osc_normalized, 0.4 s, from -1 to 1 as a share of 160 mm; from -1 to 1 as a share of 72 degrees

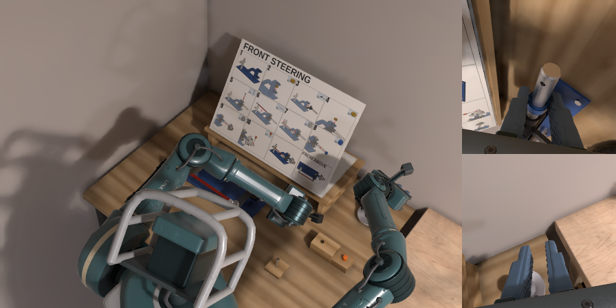R 729 -153 187, 75 -16 -65, -22 -98 0, 17. L 545 118 87, 41 55 -73, -87 -1 -50, 24. Base. Camera -382 -438 1533, 51 40 -76, 64 -77 2

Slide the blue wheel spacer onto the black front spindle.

[0.000, 0.000, 0.000, 0.000, 0.000, 0.000, 0.70, 0.000, 0.149, -0.001, 0.000, 0.000, 0.000, 1.00, 0.000, 0.000, 0.000]
